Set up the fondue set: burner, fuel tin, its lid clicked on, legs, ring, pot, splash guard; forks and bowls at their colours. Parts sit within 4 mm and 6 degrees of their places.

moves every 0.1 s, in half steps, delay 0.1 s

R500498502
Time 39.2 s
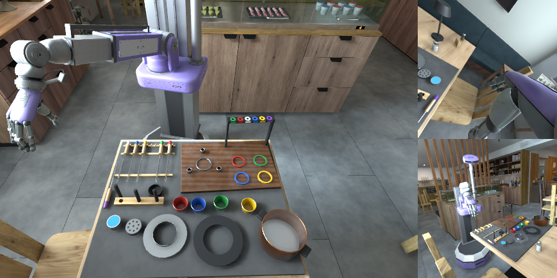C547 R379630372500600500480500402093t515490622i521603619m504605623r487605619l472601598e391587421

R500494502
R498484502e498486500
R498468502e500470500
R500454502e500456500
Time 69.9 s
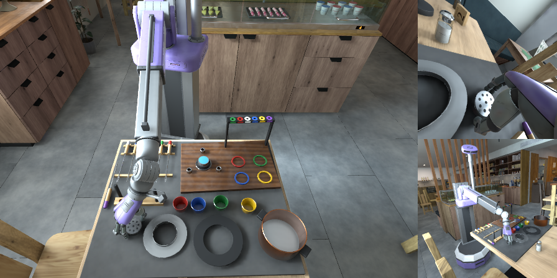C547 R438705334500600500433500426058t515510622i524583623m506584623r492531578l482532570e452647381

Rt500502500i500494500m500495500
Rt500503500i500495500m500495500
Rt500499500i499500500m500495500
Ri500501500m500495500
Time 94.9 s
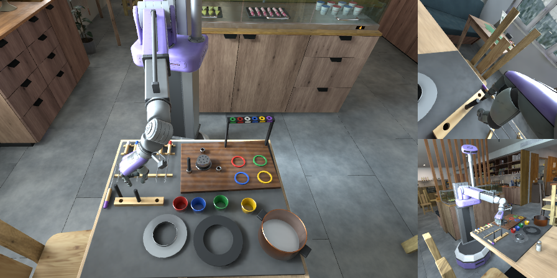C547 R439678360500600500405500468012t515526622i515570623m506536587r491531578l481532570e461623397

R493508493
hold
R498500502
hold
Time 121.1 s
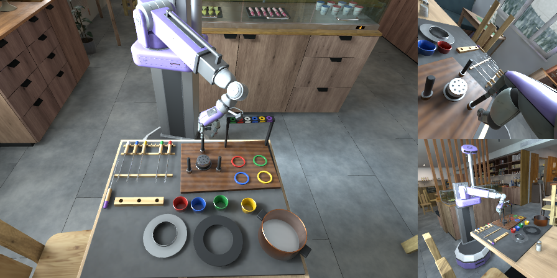C547 R503679421496600498403495476012t515526622i515570623m506536587r491531578l481532570e515625451

R498504500
R498496500
R498480500
R498466500i501500499
R498458500
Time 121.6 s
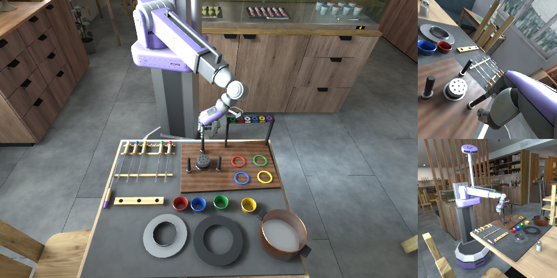C547 R504677421496600498403496476012t515526622i515570623m506536587r491531578l481532570e515621451

R498460500i500500499
R498474500i499500500
Ri499500501
hold
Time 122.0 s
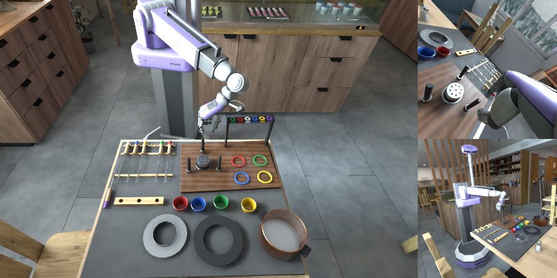C547 R504671421497600499403497476012t515526622i515569622m506536587r491531578l481532570e515617451

R498498500
hold
hold
hold
R491494493
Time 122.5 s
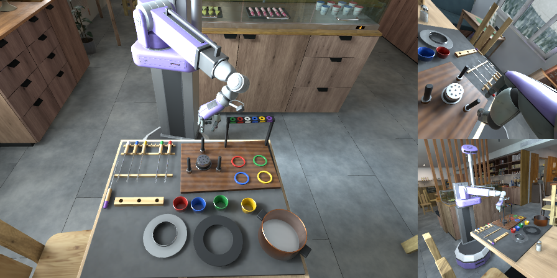C547 R504670421497600499403496476012t515526622i515569623m506536587r491531578l481532570e515617451

R483490484
R470488474
R458490464
R444492450
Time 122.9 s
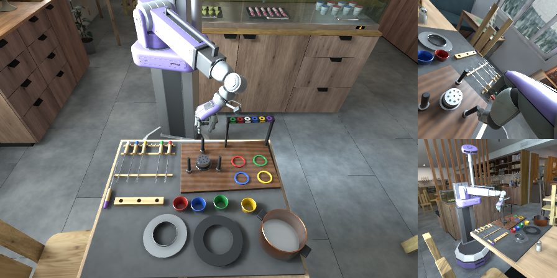C547 R498668416497600499403497476012t515526622i515569623m506536587r491531578l481532570e510615447

R435496441
R430500438
R430504440
R437506445
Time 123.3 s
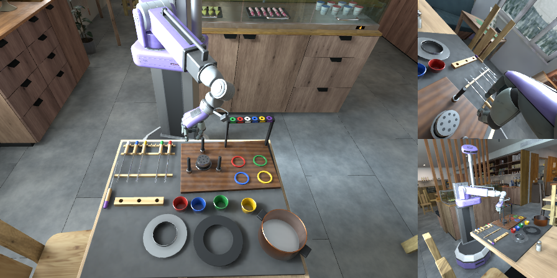C547 R485669403497600499403497476012t515526622i515569623m506536587r491531578l481532570e500615436

R446510451
R462510463
R476510473
R488508486
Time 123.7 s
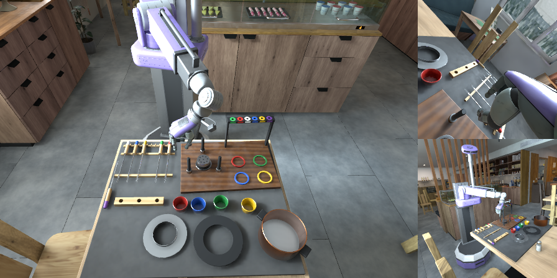C547 R477671395497600499403497476012t515526622i515569623m506536587r491531578l481532570e493617428

R495506493
hold
hold
hold
B500502500
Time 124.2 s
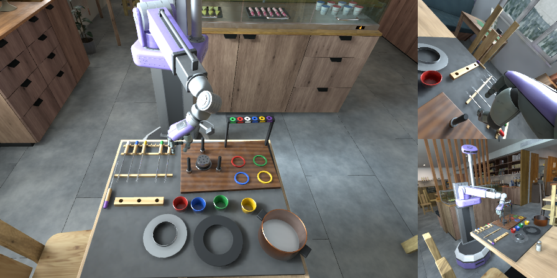C547 R476672394497600499403496476012t515526622i515569623m506536587r491531578l481532570e493618427

B499508500
B498516500
B496525500
B495534500
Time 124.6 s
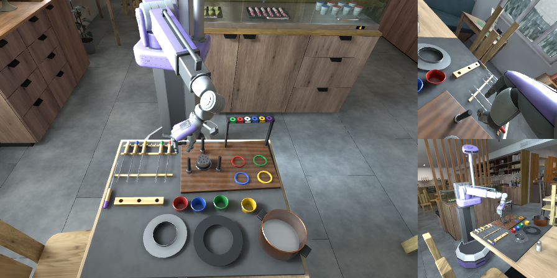C547 R482672393497600499403497476012t515526622i515569623m506536587r491531578l481532570e500618427

B495541500
B494547501
B493553501
B492557500
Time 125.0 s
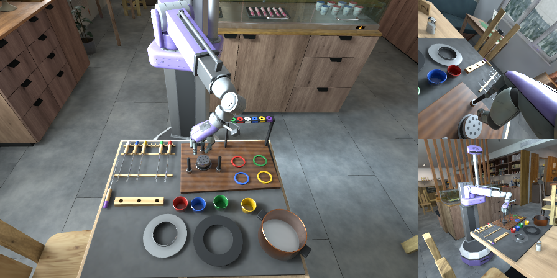C547 R503672392497600499403497476012t515526622i515569623m506536587r491531578l481532570e520618425

B492559500
B492562500
B492563500
B491562500
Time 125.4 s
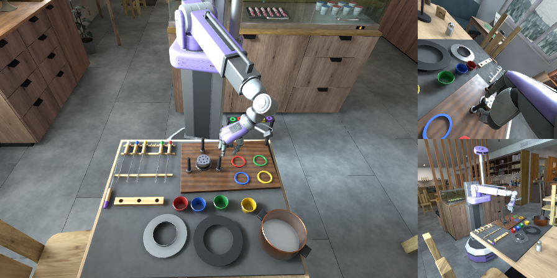C547 R530672390497600499403496476012t515526622i515569623m506536587r491531578l481532570e547618423

B491561501
B492558501
B493555500
B494548500
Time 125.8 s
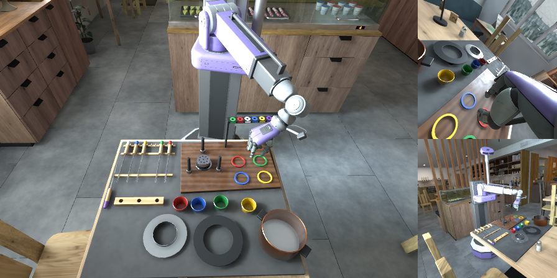C547 R556672388497600499403496476012t515526622i515569623m506536587r491531578l481532570e573618422

B495542500
B495536500
B496528500
B497520500
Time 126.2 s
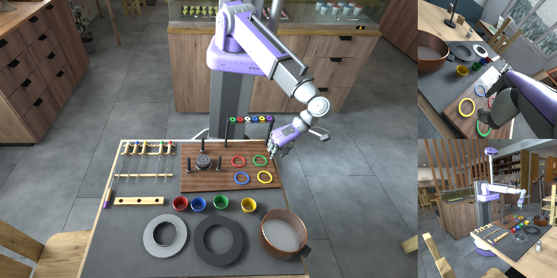C547 R572672387497600499403496476012t515526622i515569623m506536587r491531578l481532570e589618421

B499510500
hold
hold
hold
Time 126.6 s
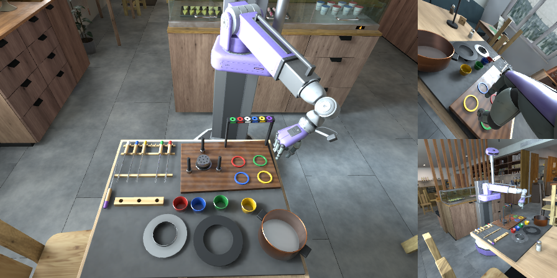C547 R574672387497600499403497476012t515526622i515569623m506536587r491531578l481532570e591618420

hold
hold
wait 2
Rt500497501i501505500m500501503
Rt500487502i502516500m499511518
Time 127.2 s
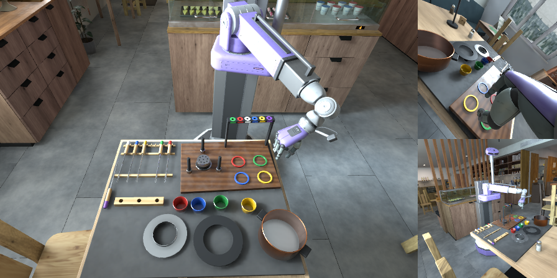C547 R575672387497600499403496476012t515526622i515569623m506536587r491531578l481532570e592618420

Rt500476502i503526498m498530532
Rt500473500i506526497m500552532
Rt500478498i505518496m501555517
Rt500486498i505510498m501537505
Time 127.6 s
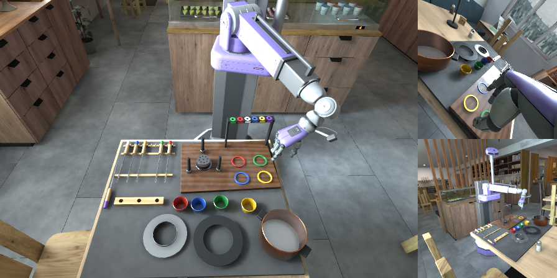C547 R575672387497600499403496476071t515500624i520597621m505576623r491531578l481532570e592618420

Rm501520499
hold
Rt500500499i501499500m500501499
R496492499500496500500t500505500i500495502m500495500
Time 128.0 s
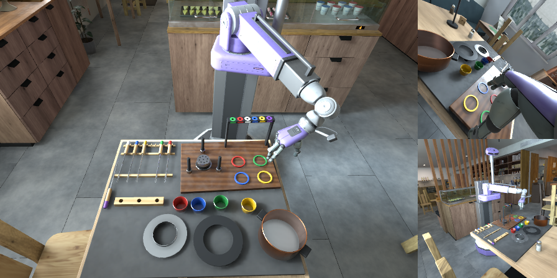C547 R575672387497600499403496476093t515490622i523603619m506605623r491531578l481532570e592618420

R489486494502490498500t500508500i500492502m500491500
R476484485504484497500t500510500i500492502m500489500
R464490475506478497500t500511500i500492502m500489500
R452498465507470495500t500511500i500492502m500489500
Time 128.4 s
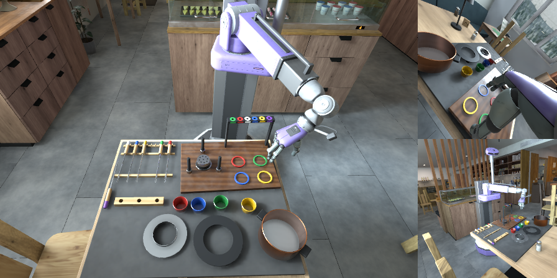C547 R572670385498600500405498468079t515500622i523594622m506594623r491531578l481532570e586616419

R441504458507466495500t500511500i500491501m500490500
R437510455507462495500t500509500i500490501m500489500
R437514455507462495500t500507500i500490500m500489500
R437516455509462495500t500505500i500490500m500489500
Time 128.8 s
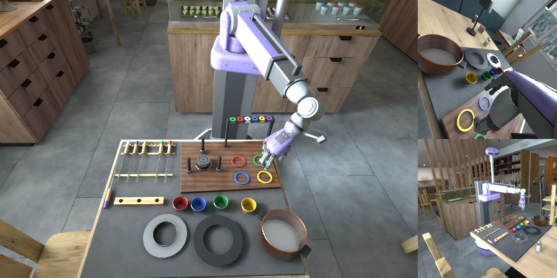C547 R560671376501600507416504445055t515512622i523583623m506581623r491531578l481532570e572616414

R437518455509462495500t500505500i500492500m500494500
R439520455507462495500t500506500m500496500
R439520455507462495500t500507500i500496500
R439520455507462493500t500503499i500493499m500495499r500500499l501500500
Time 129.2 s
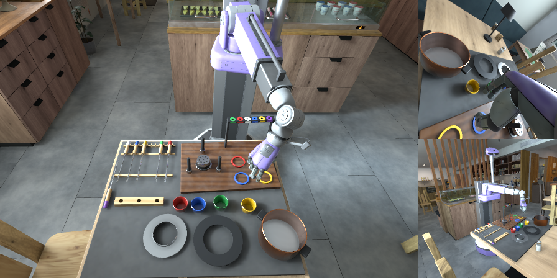C547 R548675366502599514434512426039t515519622i523574623m506572623r491531578l481532570e557618406

R439522455507462493500t500496500i500498500m500500499
R437522455507462495500t500498500m500501500
R439522457507462495500t500503500
R439524455507460495500t500512498i500495499m500495499r500499499l501500500
